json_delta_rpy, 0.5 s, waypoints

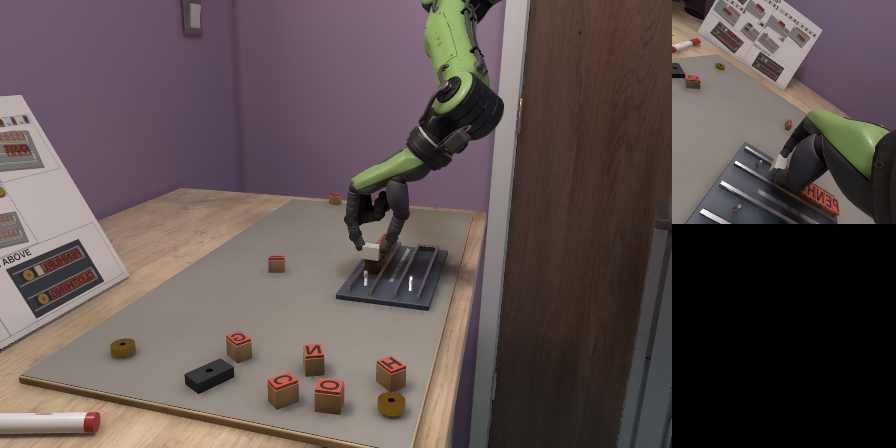R 230 -471 71, 6 -5 -100, 22 -97 6, 9, tips 15 30 124, 15 63 125, 7 45 63, -10 43 56. Base. Camera 892 -150 320, -83 -48 -29, -50 87 0

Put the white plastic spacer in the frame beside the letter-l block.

{"arm": {"position": {"x": -3.5, "y": -1.4, "z": -13.6}, "rotation": {"roll": 0.9, "pitch": 0.7, "yaw": -0.5}, "grip": 0.00, "thumb": {"thumb_x": 1.8, "thumb_y": 19.3, "thumb_z": -6.6}, "index": {"index_x": 2.9, "index_y": -18.5, "index_z": -6.7}, "middle": {"middle_x": 0.0, "middle_y": 0.0, "middle_z": -0.1}, "ring": {"ring_x": 0.0, "ring_y": 0.1, "ring_z": 0.0}}}
